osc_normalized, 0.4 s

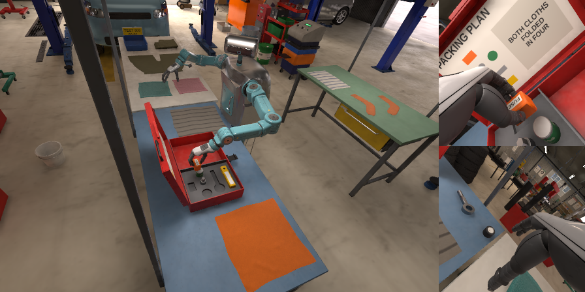R 500 -290 218, 17 5 -98, 95 26 18, 96, tips 15 -12 123, 21 106 124, 4 106 125. L 553 540 171, 20 -1 -98, -98 2 -20, 28, tips 15 -21 124, 21 -65 125, 3 -65 125. Base. Camera 795 1274 1030, -33 -65 -68, -93 37 9

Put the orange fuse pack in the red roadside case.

[0.000, 0.000, 0.000, 0.000, 0.000, 0.000, -1.00, 0.000, 0.000, 0.000, 0.000, 0.000, 0.000, 0.000, 0.000, 0.000, 0.215, 0.333, -0.248, 0.007, 0.005, 0.014, 0.71, 0.000, 0.000, 0.000, 0.000, 0.000, 0.000, 0.000, 0.000, 0.000, 0.000, 0.000, 0.000]
